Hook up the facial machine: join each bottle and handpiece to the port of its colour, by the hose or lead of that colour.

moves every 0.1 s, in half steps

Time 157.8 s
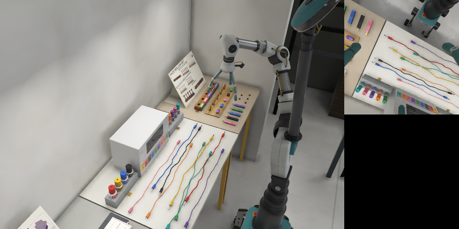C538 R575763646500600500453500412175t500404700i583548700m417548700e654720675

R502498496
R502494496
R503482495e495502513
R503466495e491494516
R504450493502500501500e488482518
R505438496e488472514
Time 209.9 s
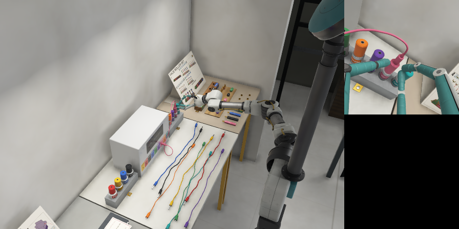C538 R514826699425551543544490589018t500467699i506503700m494503699e638770609

R575464450540478447500
R565464451551468427500
R559464457554464418500
R551472464551458414500
R538484471547456412500
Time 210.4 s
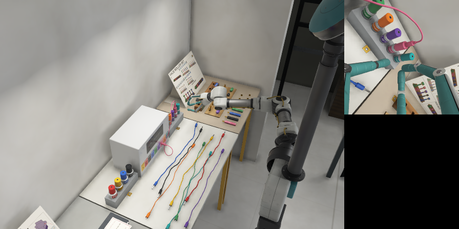C538 R528821690443567548513449585018t500467699i506503700m494503699e649763609

R521504482541452411500
R507526488536448408500
R495554493530446407500
R488576498524444409500
R485588499520442408500e375518501
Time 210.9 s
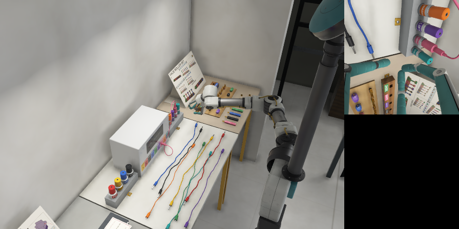C538 R532828689471581551450442564018t500467699i506503700m494503699e635764610

R484588500513440409500
R488582498508438409500
R493576496503442415500
R503578490499456434500
R514578487499472459500
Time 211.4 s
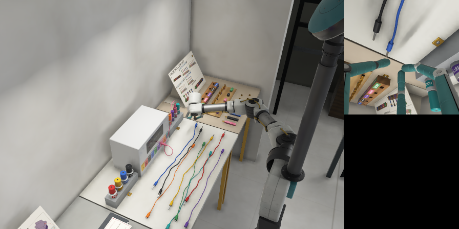C538 R532846689501586550407483532018t500467699i506503700m494503699e611767608

R525572484500486479500
R528560486
R520538488
hold
hold
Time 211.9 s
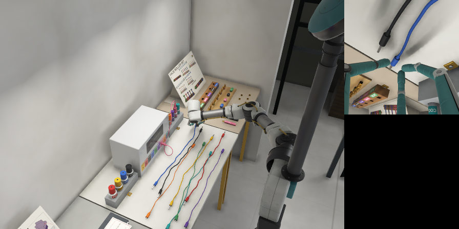C538 R535858687506586550404491526018t500467699i506503700m494503699e610772607

R503498495
hold
hold
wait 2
R501496498
R502496501
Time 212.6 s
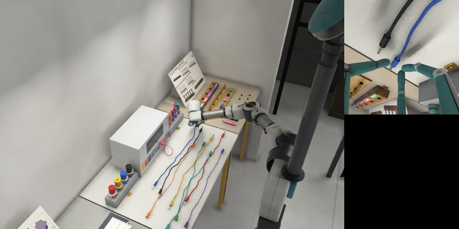C538 R536858687506586550404491526018t500467699i506503700m494503699e611772607

hold
hold
hold
R502508505
R504520514
R506534522
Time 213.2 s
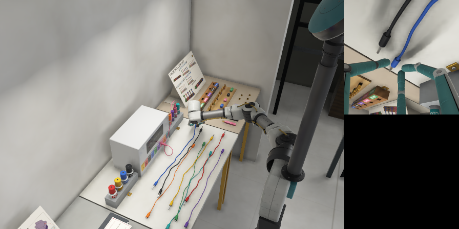C538 R536860689506586550404491526018t500467699i506503700m494503699e609773607

R506538522
R505536516e471520487
R504530509e474514488
hold
hold
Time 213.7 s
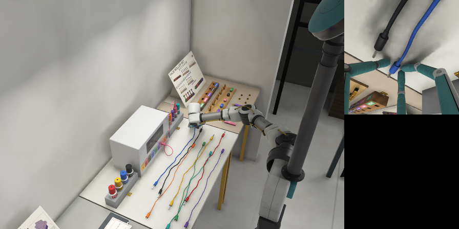C538 R537866692506586550404491526018t500467699i506503700m494503699e606775605

R502504496t500499501
Ri499500499
Rt500498502
Rt500497502i500500499
Rt500502500i498499500m503499500
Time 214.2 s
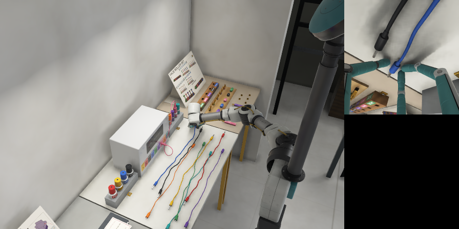C538 R536866692506586551404492526018t500467700i506503699m494503699e605775605

Rt500506499i496498500m504498500
hold
Rt500505500
Rt500504500
Rt500504500
Rt500504500
Rt500504500
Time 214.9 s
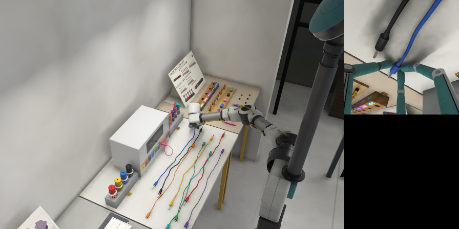C538 R537866692506586550404492526012t500473699i505502700m495501700e605775605

Rt500504500
Rt500504500
Rt500504500
R499502497t500504499i493497497m508497497
R499496497t500515495i479489489m522489489
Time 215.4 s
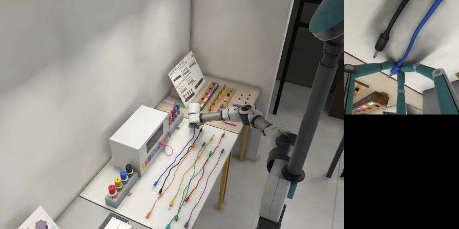C538 R537866692506586550404492526009t500477699i504501700m495501700e605775605

R500486496t500526491i467482481m534482480
R499462488t500528489i463480477m538480476
R503436477500498500500t500523492i467482481m534482480
R504414454500490500500t500517495i474485486m527486485
R505402432500480500500
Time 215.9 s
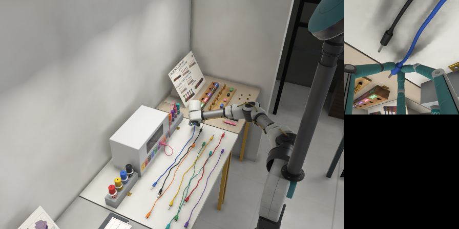C538 R537858688505586550403492523006t500479697i503501699m496501699e610772607

R505394412501472498500
R507394395501470498500t500519494i472484484m529485484
R504394386501468498500t500522493i468482482m533483482
R505394382501466498500t500525491i465481479m536481478e582456508
R503394381501464498500t500526491i464480478m537480477
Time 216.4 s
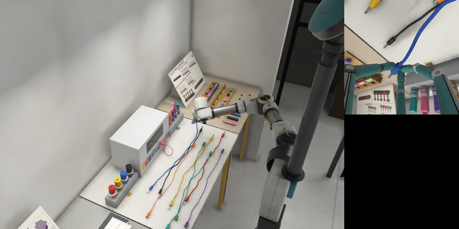C538 R537837668494585552400492502006t500480697i503501699m496501699e628763611

R502398378502462496500
R495410375500462496500
R484422369500460496500
R468442365500462496500
R455462360499462497500e490488501
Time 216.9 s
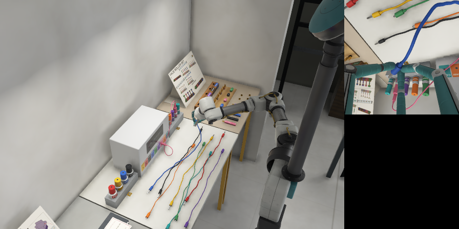C538 R533821643483585549403494476005t500480697i503501699m496501699e638758611

R446480360501462498500t500518494i472484484m529485484
R439490360501462498500t500517495i474485486m527486486
R437496359502462496500
R436498361501462498500
R435502363499464497500
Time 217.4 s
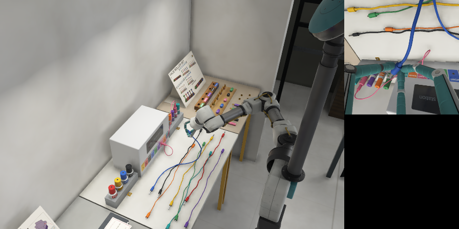C538 R520820616472585544413496451006t500479698i503501699m496501699e629758611

R434508365499464497500e434508496
R434524369499462497500e427510492
R432546377501460498500
R434574399501458498500
R433596423501458498500
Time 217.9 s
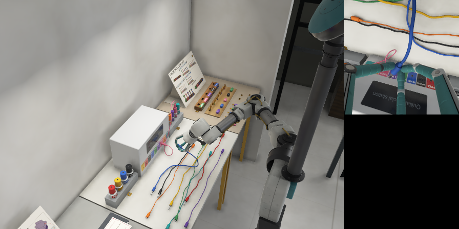C538 R506828592463586536428498430006t500479698i503501699m496501699e614761610

R424606455501458498500
R415604484501460498500
R411592509501464498500t500519494i472484484m529485484
R416576525503468499500t500522493i468482482m532483481e462522486
R428556529502474501500t500525491i465480479m536481478
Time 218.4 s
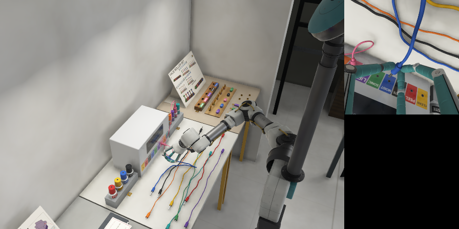C538 R489848590457586526448500415006t500480697i503501699m496501699e604769606

R443540526502480501500t500526491i464480478m537480477
R464524517
Rt500518494i472484484m529485484
Rt500517495i474485486m527486486
hold
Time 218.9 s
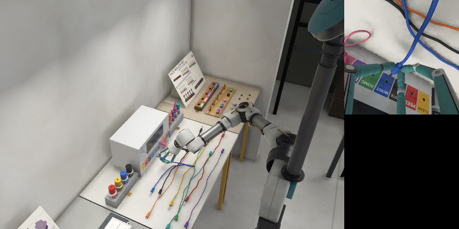C538 R483852593455586524454500411006t500479697i503501699m496501699e601770605

hold
hold
hold
R501496498
hold
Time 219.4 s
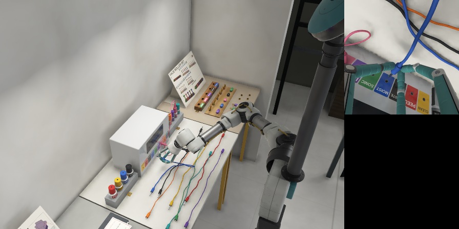C538 R483852593455586524454500411006t500479697i503501699m496501699e601770605

R501496498500498500500
R494498503501494503500
R484500509503488506500
R477500513505488507500
R476500514503492506500
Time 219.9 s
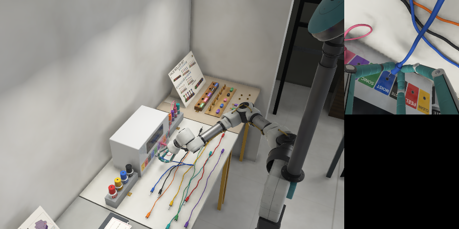C538 R480852595451584523458500409006t500479697i503501699m496501699e601771605

R476498510
R477498508
R477498508
R476498510
R475496512491500504500
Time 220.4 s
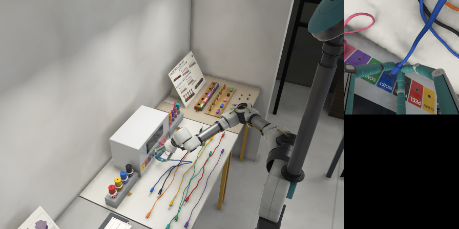C538 R475852597450584522459500409006t500479697i503501699m496501699e599771604

R478496515481500510500
R479494514487500507500i472485485m528485485
R477496508505500498500t500521493i469483482m532483482
R476498498524500490500t500524492i465481479m535481479
R475498496534500484500t500526491i463480477m536480477e436492475
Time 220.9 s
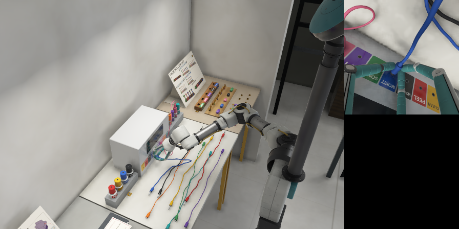C538 R473852599451584522459500409005t500480697i504501699m498501699e596771603

R473498499523500492500
R477496506501498503500
R480494512479498514500m535480478
R483494514467498519500i461480477
R486496509480498512500
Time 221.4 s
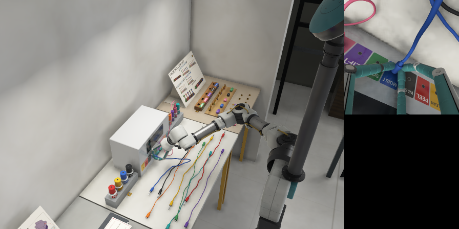C538 R470852600449584519459495409005t500480697i506501699m499500698e594771602

R487498500502498501500
R489498494514498494500
R498498492
R502498492
hold
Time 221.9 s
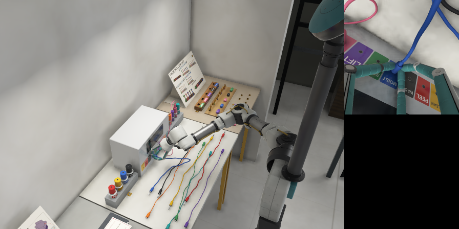C538 R470852600450584522459500409005t500480697i505501699m499500698e593771602

hold
hold
Rt500513496i473487487m523487488
Rt500489500i501502500m496503501
Rt500489500
Rt500489500
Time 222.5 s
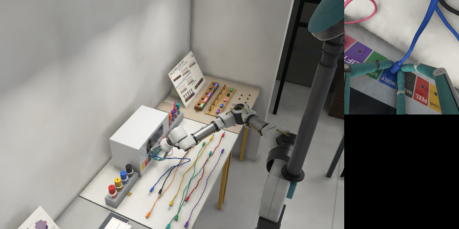C538 R470852599450584522460500409016t500469697i506503700m495502699e594771602

Rt500494501
Rt500500501
Ri499500500
Rt500503500
hold
hold
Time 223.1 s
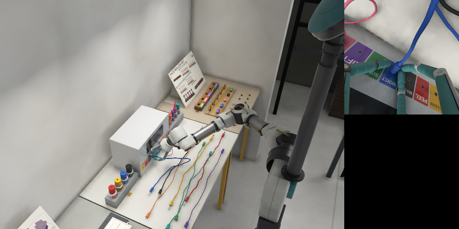C538 R470852600450584522460500409017t500469698i506503700m494503699e594771602

R512476491
R526454482500498500500t500499501
R538436468500488500500
R544430456498472499500t500498501e552458526
R547428442497454496500e558448527
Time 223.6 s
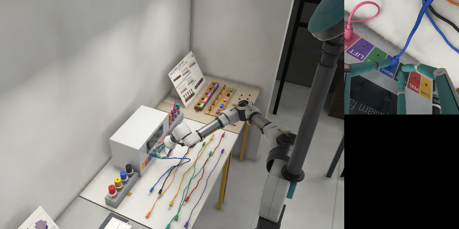C538 R475843595449584518467500406018t500467699i506503700m494503699e599767605

R549428431497440496500e559444525
R544438423497430496500
R535452423496426495500
R518472425496424495500
R502492428496424495500
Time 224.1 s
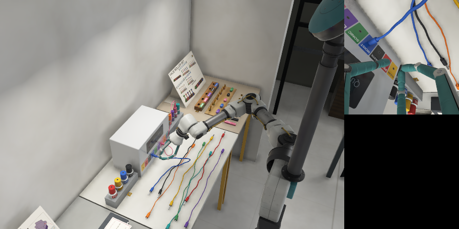C538 R482834579449586491514498401018t500467699i506503700m494503699e607758608

R485514431497424494500
R473532433497424494500
R459550433497424496500
R452564433497424496500
R455572435497426496500
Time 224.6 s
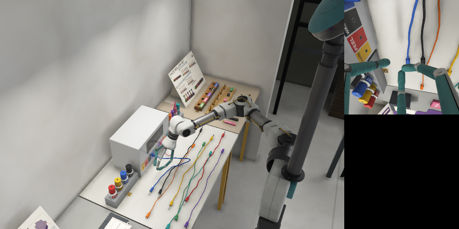C538 R477843565463587466561495421018t500467699i506503700m494503699e595760604

R461574438497428496500e393548442
R473568445496432498500e403546441
R481558451496440498500
R490548460496450498500
R495540468498462499500
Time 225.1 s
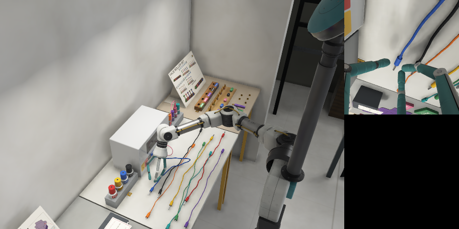C538 R473855554483586452588491453018t500467699i506503700m494503699e576768593

R498524478500474500500
hold
R501502494
hold
hold
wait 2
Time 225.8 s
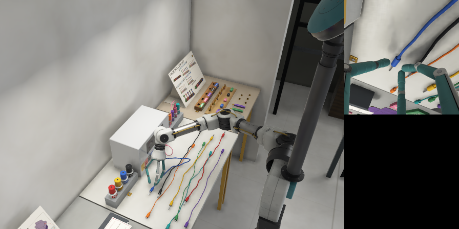C538 R473858553487586451591492460018t500467699i506503700m494503699e572771589

hold
R501498498
hold
hold
R501498498
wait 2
R499510488
R495522479500502500500
R492534473
R492540473
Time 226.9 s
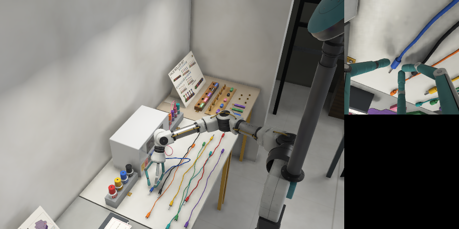C538 R472862550487586451591491460018t500467699i506503700m494503699e571773588

R494538478500502500500
R499530486
R500518491
hold
hold
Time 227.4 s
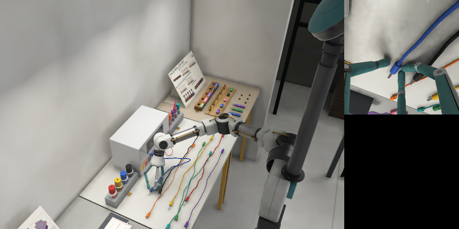C538 R471866549486586451591492459018t500468699i506503700m494503699e570776586

R502506496t500498501
Rt500497502i499500500
Rt500495502
Rt500502500i497499500m502499500
Rt500505500i496498500m504498500
hold
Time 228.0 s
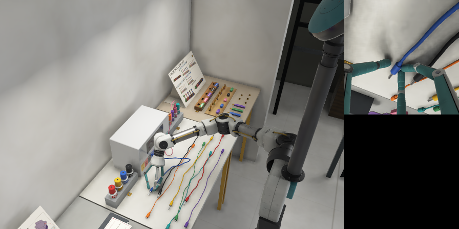C538 R471866549485586451591492459015t500470699i505503700m494502700e570776586

Rt500505500
Rt500505500
Rt500505500
Rt500505500
Rt500505500
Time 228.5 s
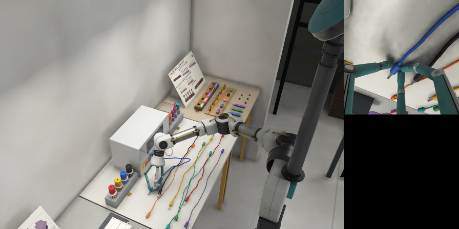C538 R471866549485586451591492459011t500475700i504502700m494502700e570776586

Rt500505500
Rt500501500i496499499
Rt500512496i483491492m517491492
R506504494t500523492i470483483m530484483
R505498496t500530489i462479476m539479476e494494499
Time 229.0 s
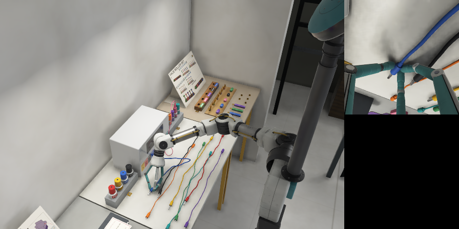C538 R471866548486586451591492459006t500479698i503501699m496501699e570776586

R505488496501498498500t500528490
R503478495506494501500m538480477
R501466494513490505500t500520494i471484484m530485484
R501456494523484508500t500518494i473485485m528486485
R501448494528480511500
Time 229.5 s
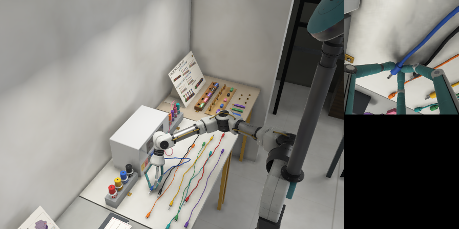C538 R471862548486589457593497464006t500479698i503501700m496501699e570772587

R502446492534476514500
R499444490535472515500
R497444489538472514500e490446501
R492444489540470515500e486444497
R488444489540470515500
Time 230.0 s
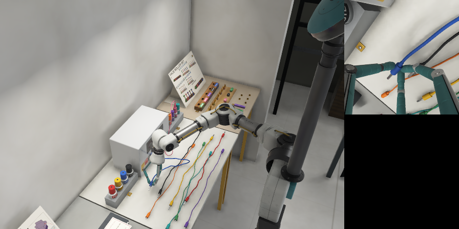C538 R470852549483596478598513483006t500479698i503501700m496501699e569762589

R486442488540470515500
R481442490540472515500
R479442489539472516500
R473444490539470516500
R470444488537470515500
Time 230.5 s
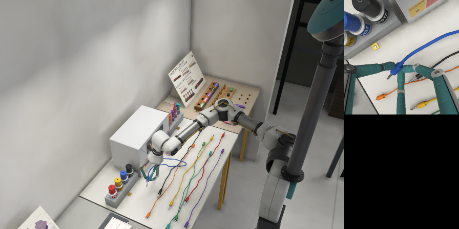C538 R466841549475597499597525508006t500479698i503501700m496501700e566752587

R467444489540470515500
R467446489540472515500
R465448488540472515500
R466450491539472516500
R466452491539470516500
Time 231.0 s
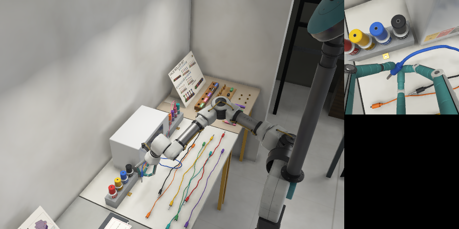C538 R458831548464591518590529534006t500479698i503502700m496501700e561746582

R466452491539470516500e483466477
R466452491539470516500e483468477
R464454492540470515500e485470478
R462458495540472515500e487480482
R462464498540472515500
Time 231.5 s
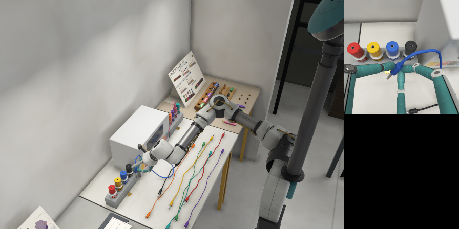C538 R450822548450580533577525558006t500479698i503502700m496501700e558740578

R461470501539472516500
R461474504539470516500
R460482506539470516500
R460488510539470516500
R462494511539472516500
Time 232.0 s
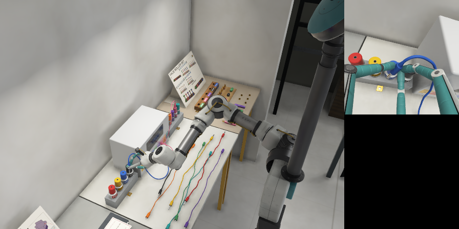C538 R441817551434564540562515577006t500479698i503502700m496501700e556739575

R463500514537472515500
R466504513535474515500
R467508514532476513500
R471506512527480510500
R476506510520484509500
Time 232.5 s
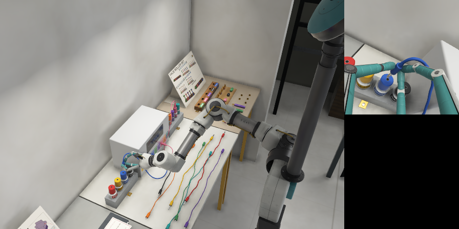C538 R433817554423549541547501588006t500480698i503502700m496501700e555742574

hold
hold
R498498499
hold
hold
R497500496507500490500
